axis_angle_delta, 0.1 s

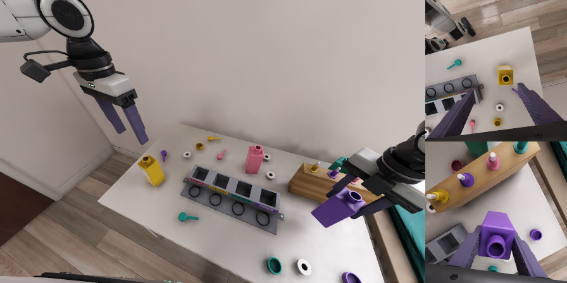R 347 -345 179, 0 -1 -100, -83 -56 0, 55. L 436 272 312, -1 0 -100, 39 92 0, 86. Base. Camera 151 8 586, 71 7 -71, 10 -100 0

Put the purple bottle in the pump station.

right position: 0.9 2.8 1.0; rotation: 0.02 0.00 1.00 22.0; gripper: 5.1
left position: 1.7 1.5 -4.9; rotation: 0.01 -0.14 -0.99 3.5; gripper: 7.6
base: 0.0 0.0 0.0
